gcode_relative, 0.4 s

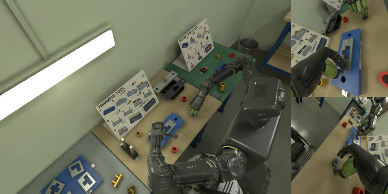R 322 -144 41, -1 -1 -100, 13 99 -1, 46, tips 15 16 124, 24 77 126, 6 78 125, -10 40 66, -21 39 60. L 442 140 57, 2 0 -100, -45 89 -1, 16, tips 14 -30 124, 23 -67 126, 5 -56 124, -10 -41 57, -22 -41 52. Base. Camera 167 585 1143, 39 -47 -79, -81 -58 -6

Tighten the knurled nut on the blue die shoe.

T1 G91 G1 X0.0 Y0.0 Z0.0 A0.0 B0.0 C0.0 S45.9
T2 G91 G1 X0.0 Y-1.3 Z0.3 A0.1 B0.2 C-17.8 S1.2
T2 M100 (ring) -0.3 -1.2 -0.9
